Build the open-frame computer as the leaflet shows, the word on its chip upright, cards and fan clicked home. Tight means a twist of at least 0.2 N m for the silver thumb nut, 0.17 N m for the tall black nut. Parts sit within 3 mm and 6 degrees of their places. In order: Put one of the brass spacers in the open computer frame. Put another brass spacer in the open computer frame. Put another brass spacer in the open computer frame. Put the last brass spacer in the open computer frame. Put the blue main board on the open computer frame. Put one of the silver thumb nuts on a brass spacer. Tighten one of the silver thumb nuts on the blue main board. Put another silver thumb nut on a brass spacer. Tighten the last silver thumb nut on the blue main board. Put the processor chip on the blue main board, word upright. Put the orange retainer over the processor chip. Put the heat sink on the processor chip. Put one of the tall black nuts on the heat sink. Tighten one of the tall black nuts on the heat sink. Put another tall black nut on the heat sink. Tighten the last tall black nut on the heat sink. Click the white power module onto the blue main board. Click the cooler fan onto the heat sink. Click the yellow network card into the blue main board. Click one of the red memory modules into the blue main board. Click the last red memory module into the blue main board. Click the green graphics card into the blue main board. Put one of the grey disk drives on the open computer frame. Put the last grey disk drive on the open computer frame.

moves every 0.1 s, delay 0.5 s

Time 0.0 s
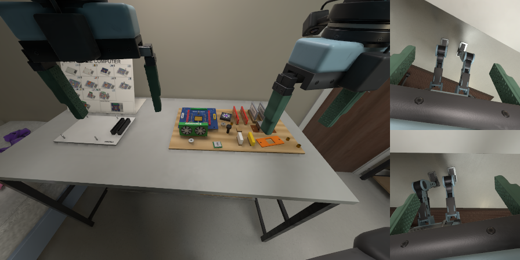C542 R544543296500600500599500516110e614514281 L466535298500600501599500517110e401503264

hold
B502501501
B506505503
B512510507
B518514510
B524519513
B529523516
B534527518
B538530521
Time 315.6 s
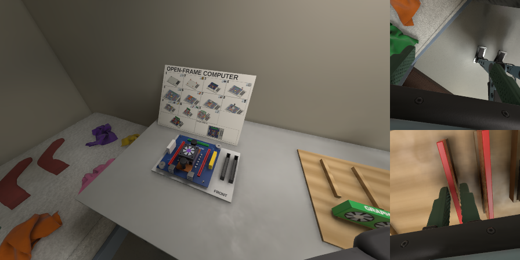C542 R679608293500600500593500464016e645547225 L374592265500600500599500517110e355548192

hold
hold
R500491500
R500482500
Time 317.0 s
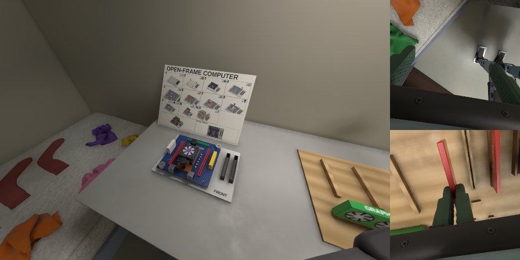C542 R664589293501600500593499464006e645546221 L374592265500600500599500517110e355548192

R444499505
R445499505e500501521
R444498506e500503525
R445498506e499503530
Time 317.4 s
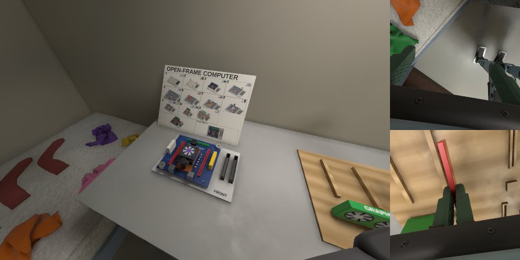C542 R641587295501600500593499463006e645547220 L374592265500600500599500517110e355548192

R445498506
R445498506
R445498506
R445497507500501500500
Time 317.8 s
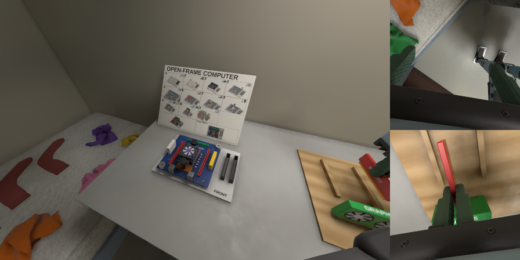C542 R616587297500600500593500463006e645547228 L374592265500600500599500517110e355548192

R446497508
R446498508
R446498508
R446498509e470498550
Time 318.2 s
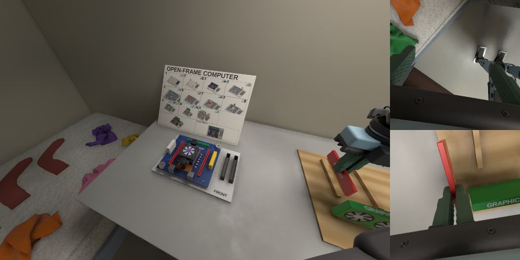C542 R592586300500600500593500463006e643547245 L374592265500600500599500517110e355548192

R446498510e465494548
R446497511
R446497511
R447498512
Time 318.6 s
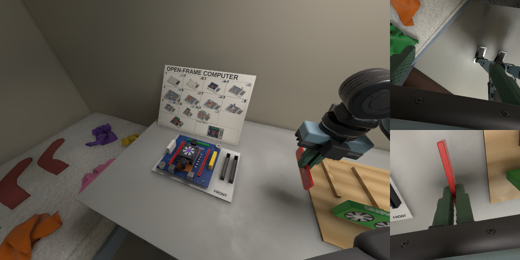C542 R569584304501600500592499462006e634547268 L374592265500600500599500517110e355548192

R447498513
R447498514
R448498515e451495525
R448498516500501500500e450493521
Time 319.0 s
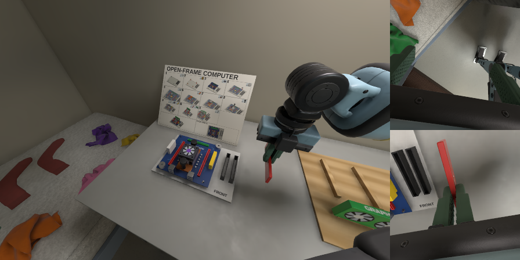C542 R545583309501600500592499462006e617545288 L374592265500600500599500517110e355548192

R449497518e449494517
R449497519e450496513
R450498521e451497509
R451499523e449497506
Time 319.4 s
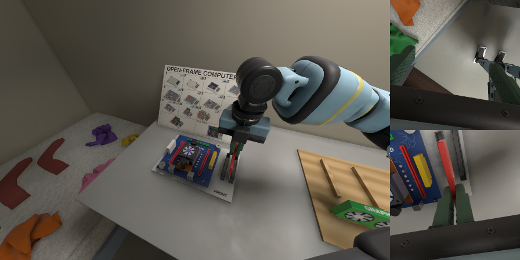C542 R522582315501600500592499462006e595543302 L374592265500600500599500517110e355548192

R453503526501500501500e451496502
R457510526
R470519521
R484531513
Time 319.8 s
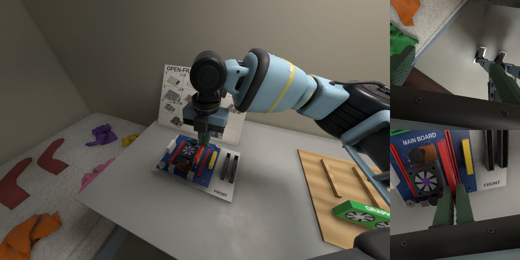C542 R500581324501600499592499461006e572541308 L374592265500600500599500517110e355548192

R495531506
R499526502
R501519500
R501513500
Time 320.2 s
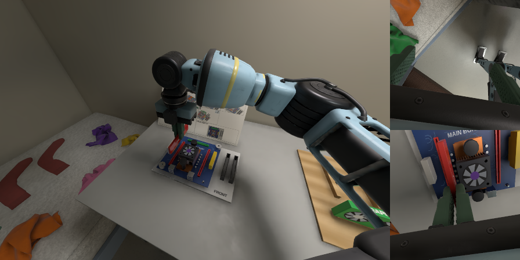C542 R482586334501600500592499461006e553542308 L374593265500600500599500517110e355548192

R501507500
R500504500
hold
hold
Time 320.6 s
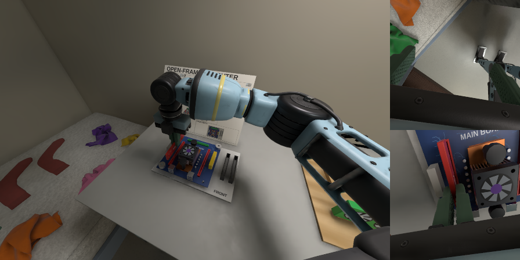C542 R480597336500600500592500461006e551549309 L374592265500600500599500517110e355548192

hold
R500501500
R500503500
R500504500
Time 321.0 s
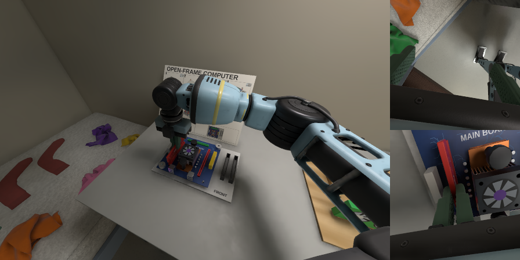C542 R481600336500600500592500461006e552550309 L374592265500600500599500517110e355548192

R500504501
R500503501
R500503500
R500504500
R500505500
R500507500
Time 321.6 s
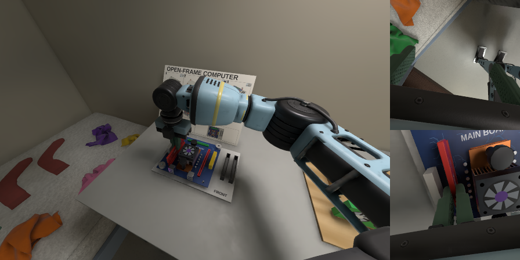C542 R480601336500600500592500461006e552551309 L374592265500600500599500517110e355548192

R500509500
hold
hold
R500511500
